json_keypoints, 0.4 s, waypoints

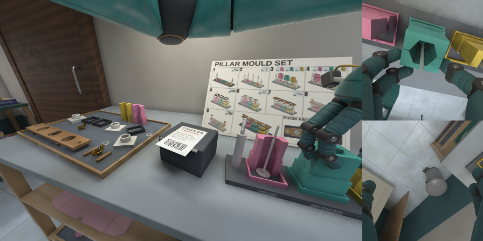R 331 -336 316, 0 0 -100, 42 91 0, 126, tips 0 -75 146, 12 74 147, -12 74 147. L 468 -37 93, -1 2 -100, 54 -84 -3, 40, tips 0 30 146, 12 -35 147, -12 -20 145. Base. Head 40 22. Camera 179 60 222, 71 60 -37, 64 -76 0
{"right": {"points": [330.9, -335.6, 436.4, 300.2, -401.8, 316.3, 361.7, -269.2, 316.5], "thumb": [0.0, -74.9, 145.6], "index": [11.5, 73.6, 146.7], "middle": [-11.5, 73.6, 146.7]}, "left": {"points": [468.8, -39.6, 213.4, 483.8, -62.1, 92.7, 451.3, -11.3, 94.2], "thumb": [0.0, 30.1, 145.6], "index": [11.5, -34.7, 147.1], "middle": [-11.5, -20.1, 144.5]}, "base": [0.0, 0.0, 0.000], "head": [0.700, 0.382]}

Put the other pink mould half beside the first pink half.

{"right": {"points": [331.2, -335.4, 436.4, 300.6, -401.5, 316.3, 362.1, -269.0, 316.5]}, "left": {"points": [469.0, -39.5, 217.2, 489.4, -70.5, 96.2, 445.9, -2.7, 98.3], "thumb": [0.0, 39.3, 145.6], "index": [11.5, -39.7, 147.1], "middle": [-11.5, -37.2, 146.7]}, "base": [0.1, -0.1, 0.000]}
